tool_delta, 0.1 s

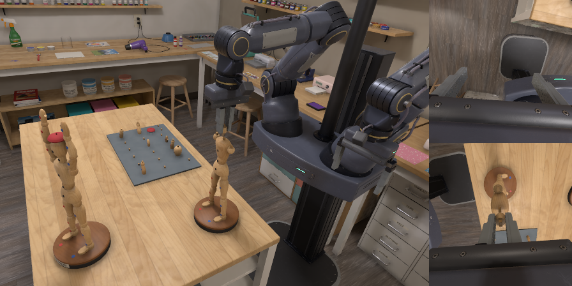R 52 374 702, 0 100 0, -85 0 -52, 15. L 401 441 603, 0 100 0, -60 0 80, 110. Base. Camera 707, 4 52 85, 100 -7 0

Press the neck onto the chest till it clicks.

R504500505500500500485 L500500500500500500500 B500500500
